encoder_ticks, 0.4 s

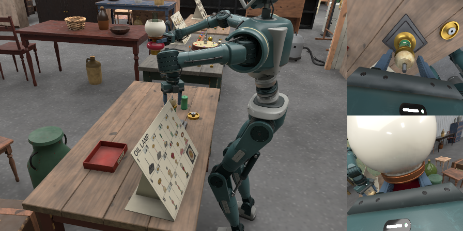R joints 96 28 -125 55 -141 -57 -118, 657 -81 401, 27 96 -1, 96 -27 1, 53. L joints 86 45 -110 113 -102 70 30, 397 179 159, 0 0 -100, -65 -76 0, 66. Torso joints 440. Base. Camera -212 1355 805, 40 -78 -48, -89 -46 1
3138,2367,622,2672,447,1398,710,53,3027,2562,798,3328,886,2849,2386,66,440,0,0,2048

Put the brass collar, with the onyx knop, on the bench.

3140,2369,623,2675,448,1399,709,50,3021,2561,796,3326,879,2844,2387,48,441,0,0,2048
